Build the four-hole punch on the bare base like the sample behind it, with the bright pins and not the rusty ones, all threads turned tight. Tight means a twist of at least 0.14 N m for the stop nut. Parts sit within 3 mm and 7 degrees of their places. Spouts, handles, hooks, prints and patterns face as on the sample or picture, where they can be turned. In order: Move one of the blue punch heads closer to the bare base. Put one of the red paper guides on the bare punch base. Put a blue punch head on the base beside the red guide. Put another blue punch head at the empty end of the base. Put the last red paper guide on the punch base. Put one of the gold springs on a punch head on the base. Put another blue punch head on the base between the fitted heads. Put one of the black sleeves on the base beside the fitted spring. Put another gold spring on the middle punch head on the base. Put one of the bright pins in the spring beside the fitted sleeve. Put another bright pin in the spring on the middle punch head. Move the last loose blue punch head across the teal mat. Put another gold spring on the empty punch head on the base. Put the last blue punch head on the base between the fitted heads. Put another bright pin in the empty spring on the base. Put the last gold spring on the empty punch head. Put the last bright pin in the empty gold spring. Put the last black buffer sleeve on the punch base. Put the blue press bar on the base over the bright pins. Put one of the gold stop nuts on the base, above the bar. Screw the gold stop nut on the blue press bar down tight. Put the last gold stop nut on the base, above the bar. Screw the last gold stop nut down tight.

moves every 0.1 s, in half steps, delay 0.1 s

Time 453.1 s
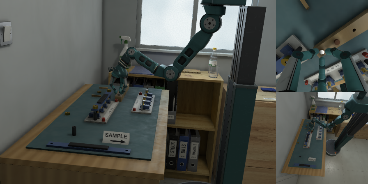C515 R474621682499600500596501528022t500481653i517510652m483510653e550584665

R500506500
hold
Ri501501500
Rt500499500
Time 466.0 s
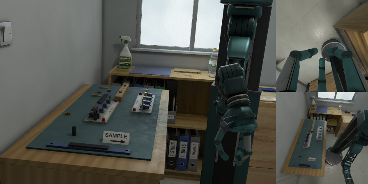C515 R570600448500600500473500596029t500477652i519511652m480511652e585581515

B501501485
B501501476
R497502497 B501501468
B502501460
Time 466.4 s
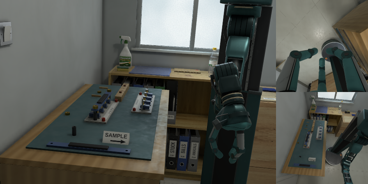C515 R563599451500600500479500598029t500477652i519511652m480511652e580581517

B503501453
R499498502 B503501446
B504501440
B504501434
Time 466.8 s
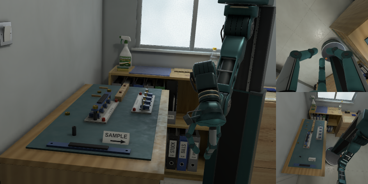C515 R544599459500600500493500600029t500477652i519511652m480511652e570581521

R498500499 B504501429
R497500501 B504501424
B505501421
B505501418
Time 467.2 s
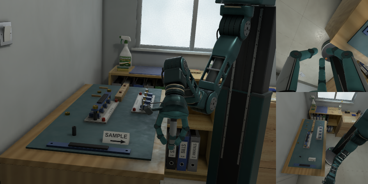C515 R519599474500600500514500599029t500477652i519511652m480511652e557581530

B505501415
B505501414
B505501413
B505501413
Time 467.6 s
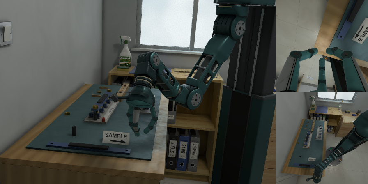C515 R497599495500600500535500594029t500477652i519511652m480511652e549581540

B505501415
B506501417
B506501419
B505501422
